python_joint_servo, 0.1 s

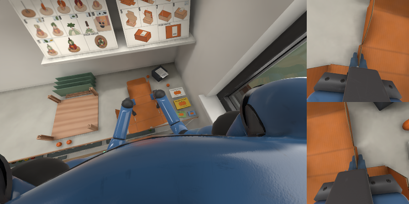R joints -12 0 96 -3 -67 7, 539 -130 30, 49 5 -87, 9 -100 -1, 7. L joints -22 0 96 -14 -69 29, 520 90 31, 50 4 -86, 9 -100 1, 7. Torso joints 724. Base. Camera 90 -15 830, 44 -10 -89, -23 -97 0
right.servo_j([-0.209, 0.003, 1.679, -0.056, -1.168, 0.131])
right.gripper.move(0.007)
left.servo_j([-0.386, -0.003, 1.683, -0.243, -1.213, 0.508])
left.gripper.move(0.007)
torso.move(0.724)
base.move(0.000, 0.000, 0.000)

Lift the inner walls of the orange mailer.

right.servo_j([-0.287, 0.085, 1.577, -0.119, -1.154, 0.235])
right.gripper.move(0.000)
left.servo_j([-0.270, 0.040, 1.634, -0.186, -1.189, 0.372])
left.gripper.move(0.000)
